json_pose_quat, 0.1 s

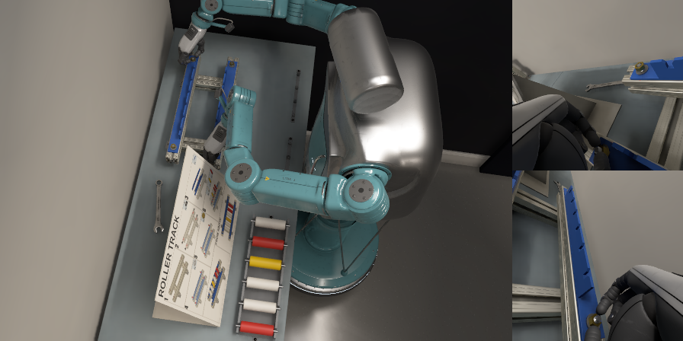R 525 -379 858, -1 0 -100, 72 70 -1, 8, tips 17 30 106, 18 64 108, 6 43 73. L 423 -33 859, 0 0 -100, -56 -83 0, 3, tips 18 -34 106, 19 -59 107, 7 -44 73. Base. Camera 338 710 2365, -2 -42 -91, -100 -4 4
{"right": {"position": [0.525, -0.379, 0.858], "rotation": [0.002, -0.390, -0.921, 0.003], "gripper": 0.008, "thumb": [0.017, 0.030, 0.106], "index": [0.018, 0.064, 0.108], "middle": [0.006, 0.043, 0.073]}, "left": {"position": [0.423, -0.033, 0.859], "rotation": [0.001, -0.957, 0.291, 0.001], "gripper": 0.003, "thumb": [0.018, -0.034, 0.106], "index": [0.019, -0.059, 0.107], "middle": [0.007, -0.044, 0.073]}, "base": [0.000, 0.000, 0.000]}

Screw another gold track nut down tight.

{"right": {"position": [0.525, -0.378, 0.858], "rotation": [0.000, -0.299, -0.954, -0.001], "thumb": [0.016, 0.030, 0.106], "index": [0.018, 0.063, 0.108], "middle": [0.006, 0.043, 0.074]}, "left": {"position": [0.424, -0.034, 0.859], "rotation": [0.001, -0.926, 0.378, 0.001], "gripper": 0.000, "thumb": [0.018, -0.035, 0.105], "index": [0.019, -0.057, 0.106], "middle": [0.007, -0.044, 0.071]}}
